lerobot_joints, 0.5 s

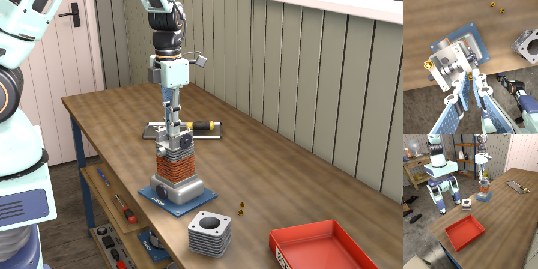R joints 6 30 39 116 -28 43 41, 414 188 227, 0 0 -100, 15 -99 0, 9. Torso joints 452. Base. Camera 97 -823 680, 33 85 -41, 93 -38 -3
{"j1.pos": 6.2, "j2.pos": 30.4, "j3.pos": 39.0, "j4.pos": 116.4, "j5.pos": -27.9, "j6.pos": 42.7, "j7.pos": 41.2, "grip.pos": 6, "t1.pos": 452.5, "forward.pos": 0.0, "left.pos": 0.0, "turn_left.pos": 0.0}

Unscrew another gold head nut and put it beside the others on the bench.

{"j1.pos": 17.0, "j2.pos": 36.7, "j3.pos": 53.6, "j4.pos": 116.2, "j5.pos": -40.1, "j6.pos": 47.9, "j7.pos": -9.6, "grip.pos": 0, "t1.pos": 453.0, "forward.pos": 0.0, "left.pos": 0.0, "turn_left.pos": 0.0}
